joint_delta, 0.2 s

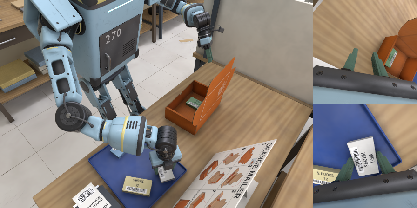R joints 62 34 -59 71 57 -84 68, 526 -283 799, 0 0 -100, 61 79 0, 57. L joints 13 61 -11 128 50 -70 -121, 408 337 930, 49 -17 -86, 24 -92 32, 36. Torso joints 496. Base. Camera 720 -615 1582, -40 56 -73, 82 58 0

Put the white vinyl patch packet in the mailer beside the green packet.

R500500500500500500500491
